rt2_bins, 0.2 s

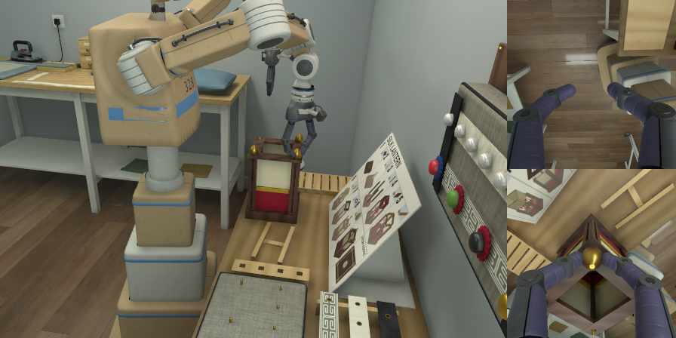R 405 -180 226, -1 0 -100, -86 -50 1, 18, tips 0 -17 145, 0 18 146. L 360 248 284, 0 1 -100, -19 -98 -1, 37, tips 0 27 146, 0 -26 146. Base. Camera 227 -1212 668, 5 90 -43, 100 -4 3

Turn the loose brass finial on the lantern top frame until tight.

0 127 128 128 128 127 36 248 128 128 128 128 128 128 128 128 128 128 128 128 180 128 128 128 128 128 128 128 128 128
